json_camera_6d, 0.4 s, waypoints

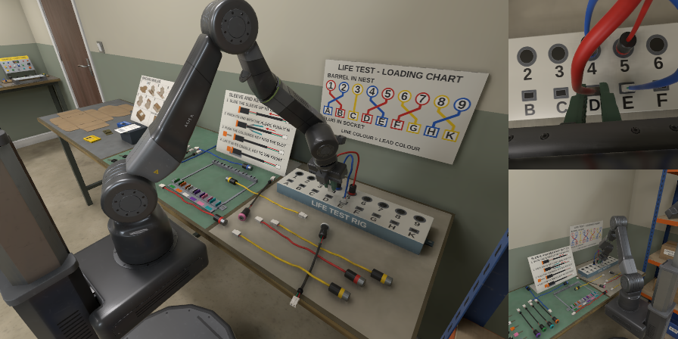R 258 53 906, 32 58 75, 76 31 -57, 16. Base. Camera 605, -2 -86 -51
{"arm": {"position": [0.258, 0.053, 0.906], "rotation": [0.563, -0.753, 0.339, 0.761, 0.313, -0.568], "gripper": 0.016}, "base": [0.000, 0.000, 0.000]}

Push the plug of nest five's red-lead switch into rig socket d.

{"arm": {"position": [0.259, 0.059, 0.911], "rotation": [0.562, -0.755, 0.339, 0.762, 0.313, -0.566], "gripper": 0.000}, "base": [0.000, 0.000, 0.000]}
